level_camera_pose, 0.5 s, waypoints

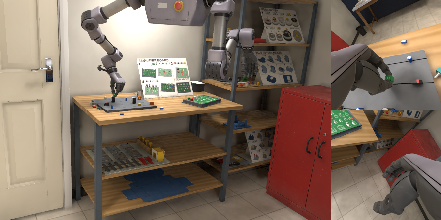R 463 281 1820, -6 98 -21, 49 21 85, 60, tips 15 9 125, 24 84 126, 5 84 125, -14 85 122, -36 84 110. L -288 482 2000, -10 99 -7, -83 -5 56, 0, tips 14 -37 124, 21 -56 125, 5 -45 63, -12 -43 55, -28 -40 51. Base. Camera 564, 2 27 96, 100 -6 0
R616570705494598479549521585060t500500500i500500500m500500500r500500500l500500500 L428621750490599493417495556000t500500500i500500500m500500500r500500500l500500500 B500500500

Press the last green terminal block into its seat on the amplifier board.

Rm500499500r500501500 L418616747467580450407463504000t505480493i498519491
